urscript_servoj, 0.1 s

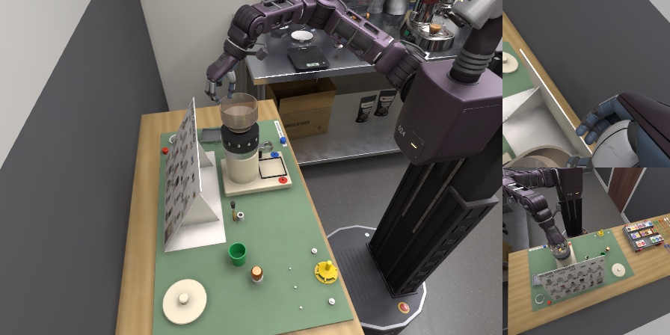R joints 122 43 -111 82 100 -61 21, 596 -188 1184, -2 -1 -100, 96 29 -3, 23, tips 13 22 105, 20 57 105, 5 57 105, -8 34 56, -18 33 50. Torso joints 703. Base. Camera 637 539 1665, -11 -68 -73, -98 18 -2
servoj([2.1237, 0.7501, -1.9395, 1.4293, 1.7372, -1.0707, 0.3723])
rq_move(183)
set_thumb([0.013, 0.022, 0.105])
set_index([0.020, 0.057, 0.105])
set_middle([0.005, 0.057, 0.105])
set_ring([-0.008, 0.034, 0.056])
set_little([-0.018, 0.033, 0.050])
set_torso([0.703])
set_base([0.000, 0.000, 0.0000])

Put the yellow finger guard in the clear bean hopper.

servoj([2.1420, 0.7587, -1.9467, 1.5870, 1.7057, -1.0385, 0.4748])
rq_move(181)
set_thumb([0.013, 0.021, 0.105])
set_little([-0.017, 0.033, 0.050])
